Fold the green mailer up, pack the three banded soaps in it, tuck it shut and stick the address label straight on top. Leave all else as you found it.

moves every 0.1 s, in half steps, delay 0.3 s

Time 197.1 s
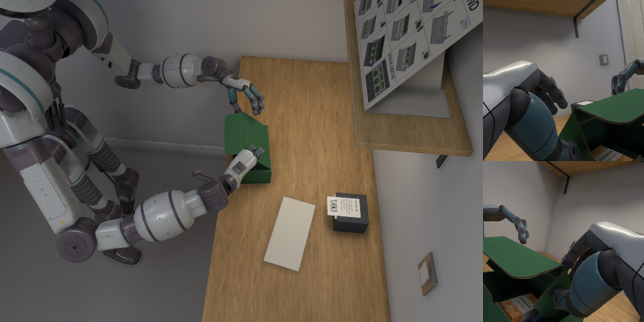C554 R508802474524574563565440545023t522541651i530585654m506583653e374802395 L508801529532563429429565526063t521485653i530402654m506401655e373825611

Ri500498500m500500501 L502472503498478532500t500498500
Rt501498501 L502472503499476533500
L501472506498476532500
Ri500499500 L496470505499478531500
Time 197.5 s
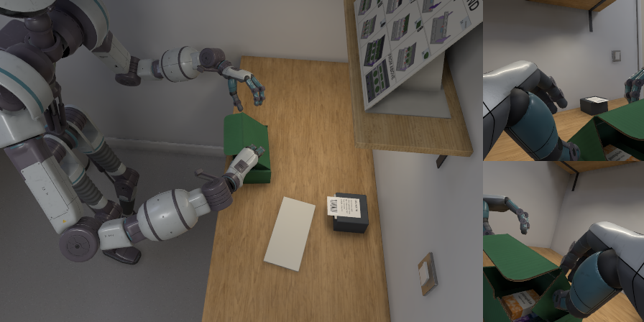C554 R508802473521576562564442550025t521538652i530583654m506583654e376800394 L508797536530565430420557518064t521485654i530401654m506400655e373825612

Rt501499500 L482460497506482531500e550502471
L469450483514486529500e566492482
Rm500501500 L464448466521490525500e581484488
L464456447525492520500
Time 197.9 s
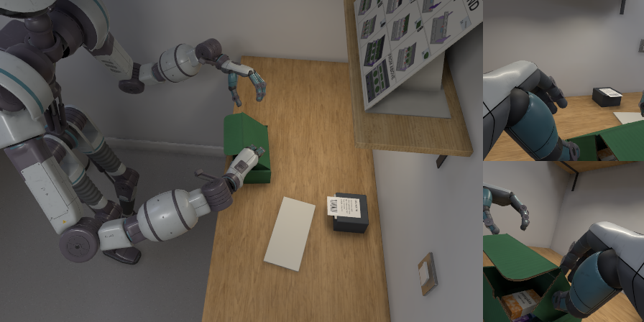C554 R508802473521576562564442550026t521536653i530583655m506582654e376800394 L508791537525570433407536503063t521484653i530401654m506400655e379827603

Rt501499500 L478478418525494515500
L494498397522498510500
L501506391520500507500
L502506404516498504500
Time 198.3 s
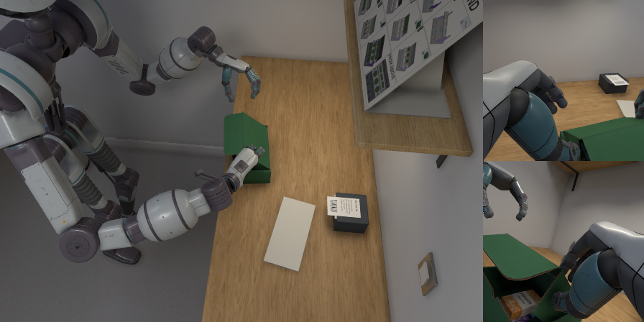C554 R508802473521576562564442550028t521535653i530584655m506583654e376800394 L501782531517581444402519498063t521484653i530401654m506400655e393825599

L500502444
L498500480
L499500503500502500500
hold
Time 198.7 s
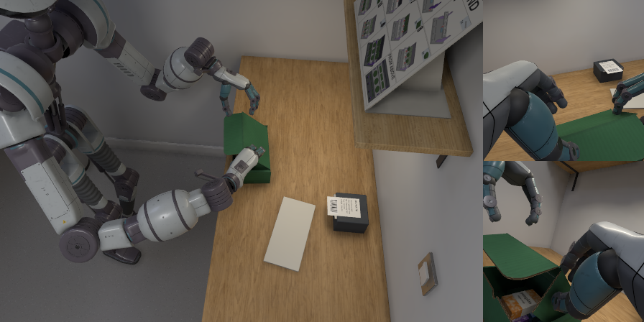C554 R508802473521576562564442550029t521534653i530584655m506583654e376800394 L500782513513589456401514498063t521484653i530401654m506400655e408822587

hold
L497512490499500498500
L493522483501500497500
L491528480500502496500
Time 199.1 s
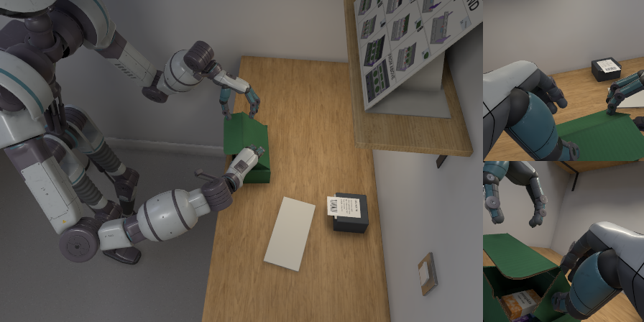C554 R508802473521576562564442550029t522534653i530584655m506583654e376800394 L500782509513590458401513499063t521484653i530401654m506400655e409822586

L492526482500502496500
L494528485500502496500
L498528489499500494500
L503530494500500493500
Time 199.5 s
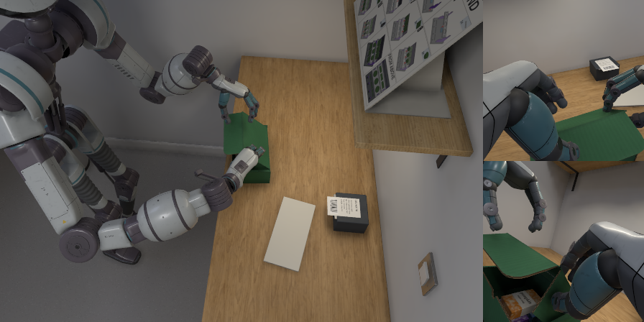C554 R508802473521576562564442550029t522534653i530584655m506583654e376800394 L499786506514590458401515499063t521484653i530401654m506400655e406824586

L508532498500500493500
L514530501
L517530502t500499500
L522528501499500503500
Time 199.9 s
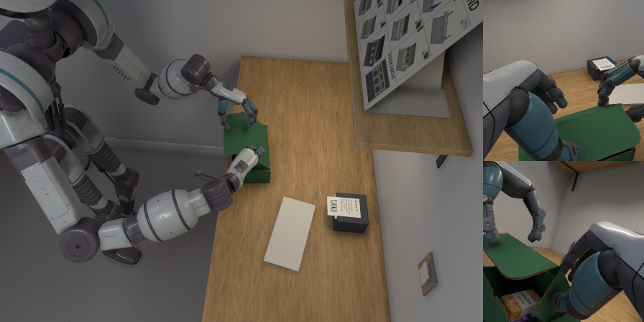C554 R508802473521576562564442550029t522534653i530584655m506583654e376800394 L498792503517589458402519500063t521484653i530401654m506400655e400826586

L523528500500500507500
L525526499500500512500
L525524499500500516500
L519518501501500513500t500498499
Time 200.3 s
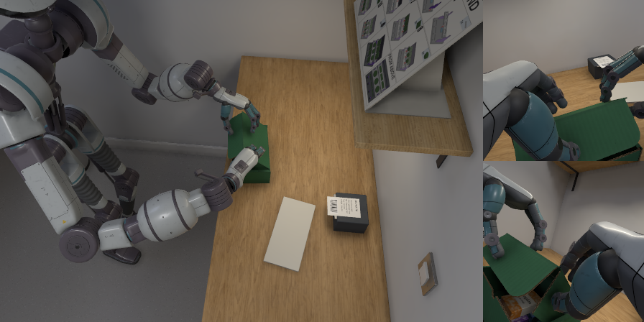C554 R508802473521576562564442550029t522534653i530584655m506583654e376800394 L502798504518589458402520500063t522484653i530401654m506400655e398827588

Rt500501500 L514512501501500509500
hold
L503504501t499497500
hold
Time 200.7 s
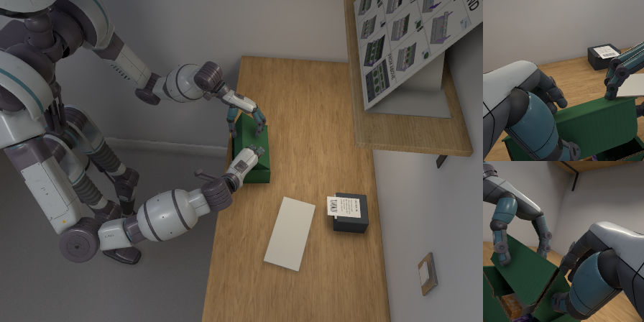C554 R508802473521576562564442550030t522533653i530583655m506583654e376800394 L506802503509590458401510500064t522485653i530401654m506400655e402825586

Lt498497500
Ri500500499 L500504500499500498500
R503498501t500497500i500504500m500504500 L496510500500500488500
R504496500t500490500i500510500m500510500 L487518501500500477500t498497501
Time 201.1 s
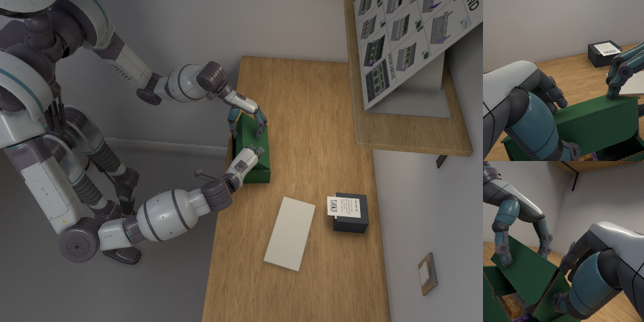C554 R508802473521576562564442550030t521533653i530583655m506583654e376800394 L506803504507591458400508500063t522484653i530401654m506400655e403825585

R507492496t500485500i500514500m500514500 L481524499499500470500t498497501
R510490490t501488500i500511500m500511500 L481524499498500469500
R509488472 L484524500498500469500
R508490454 L486526499499500470500m499502499
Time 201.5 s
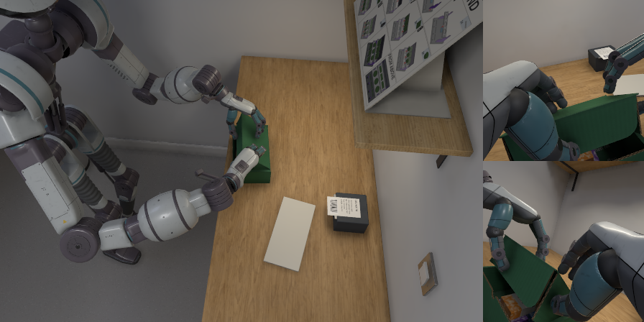C554 R509802473521576562564442550043t521527653i530590655m506590655e377800394 L505805504516589458402518500063t521484653i530401654m506399655e398826587

R504492442501502502500e490486478 L487524498500500472500m499503499
R499492438505506504500e480488474 L488520500500500477500
R494492441511516507500e464496474 L493514500499500487500t500498499
R490496450518524511500 Lm500503500
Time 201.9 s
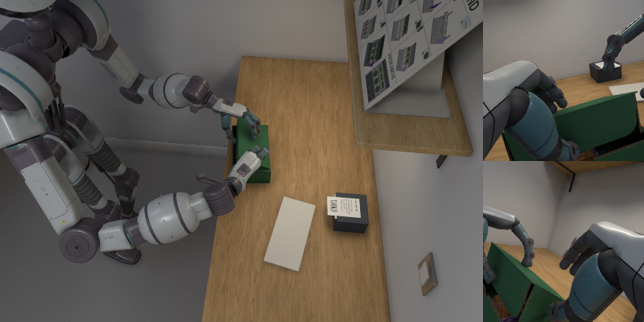C554 R510799466521576562564442550060t521518653i530598655m506598655e377798392 L503810504534584458407538500063t521483654i530401654m506399654e383830592

R487496457520530514500
R484496456520532514500 Lm500504500
R484494456521530513500
R482496457521530513500 Lm500504500
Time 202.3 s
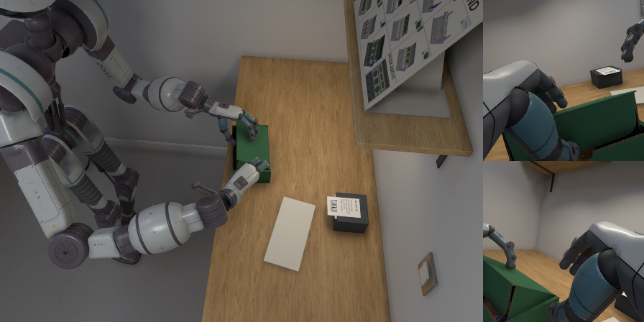C554 R509797455525571566573442535060t521517653i530598655m506598655e371797387 L502811504541581458411545500062t521483653i530401654m505399654e375831593

R484496461520528514500
R486498469516524512500 Lm500505500
R493500481510514506500
Lt500499500
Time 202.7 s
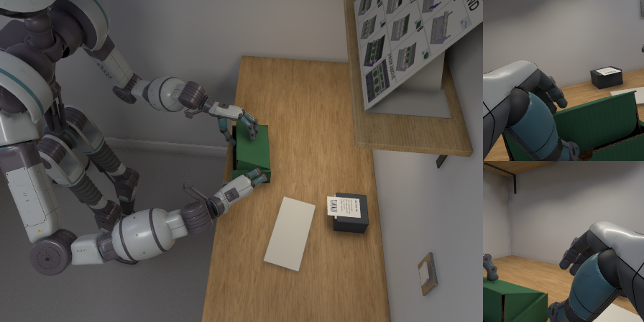C554 R506796447532565569583446513060t521517653i530598655m506598655e359798382 L502811504541581458411545500063t521483653i530401654m505399654e375831593

hold
R501500502 Lm501506499
L499506498499502498500
R500500500 L497514499501500490500
